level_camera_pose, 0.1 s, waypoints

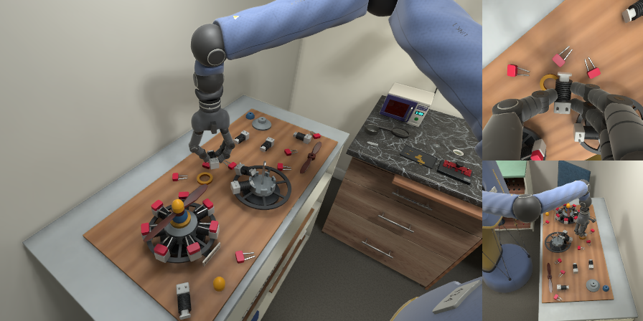R -71 566 656, 0 100 0, 96 0 29, 20, tips 0 -20 176, 15 22 177, -15 23 177. Base. Camera 672, 3 66 75, 100 -4 0
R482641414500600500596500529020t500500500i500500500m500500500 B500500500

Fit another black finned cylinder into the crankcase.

R488638403500600499599500512005t500528487i500479491m500478491 B500500501
